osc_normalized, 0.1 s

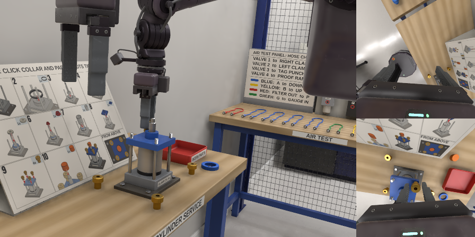R 515 -97 144, 0 0 -100, 29 -96 0, 33. L 392 273 287, 0 0 -100, 86 -50 0, 110. Base. Camera 26 678 358, 45 -87 -21, -88 -48 8

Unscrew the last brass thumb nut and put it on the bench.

[0.000, 0.000, 0.000, 0.000, 0.000, 0.000, 0.99, 0.000, 0.000, 0.000, 0.000, 0.000, 0.000, -1.00, 0.000, 0.000, 0.000]
